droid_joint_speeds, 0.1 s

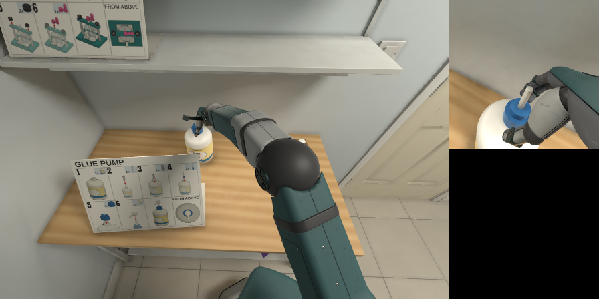R joints -57 48 71 15 32, 447 655 195, -15 36 -92, 85 53 7, 63, tips 15 7 124, 22 85 125, 4 85 125. Torso joints 581. Base. Head 34 50. Camera 4 217 778, 53 36 -77, 56 -83 0

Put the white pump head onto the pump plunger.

[0.18, -0.29, 0.41, -0.24, -0.14, 0.37, 0.000, 0.000, 0.000, 0.000, 0.000, 0.000, 0.000, 0.000, 0.000, -0.001, 0.000, 0.000, 0.00, 0.00, 0.00]
